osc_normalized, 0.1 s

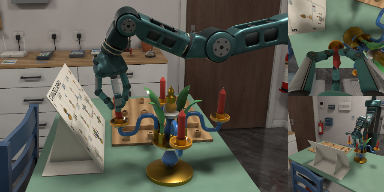R 703 35 237, -12 4 -99, -91 39 13, 17, tips 0 -15 152, 14 8 152, -18 10 152. Base. Camera 751 935 571, -13 -94 -32, -99 15 -1

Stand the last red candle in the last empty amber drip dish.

[0.000, 0.000, 0.000, 0.000, 0.000, 0.000, 0.62, 0.000, -0.028, 0.000, 0.030, 0.017, 0.000, -0.027, 0.014, 0.002, 0.000, 0.000, 0.000]
